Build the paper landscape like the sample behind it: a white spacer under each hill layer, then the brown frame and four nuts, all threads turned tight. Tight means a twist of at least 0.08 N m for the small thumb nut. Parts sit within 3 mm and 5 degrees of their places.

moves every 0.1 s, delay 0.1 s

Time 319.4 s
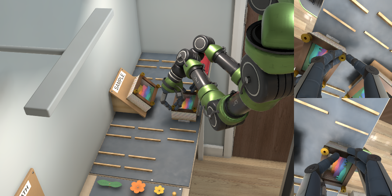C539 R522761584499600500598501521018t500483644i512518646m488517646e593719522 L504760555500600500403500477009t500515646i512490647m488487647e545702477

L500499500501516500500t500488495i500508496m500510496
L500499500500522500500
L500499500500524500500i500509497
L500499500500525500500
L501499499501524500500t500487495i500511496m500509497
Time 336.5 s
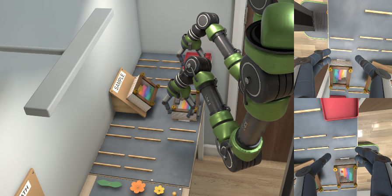C539 R528743610500600500598500478060t500461646i512538647m488538647e584720535 L509743527500600500403500523061t500539646i512462646m488462647e552717446

hold
hold
hold
hold
hold
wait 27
done
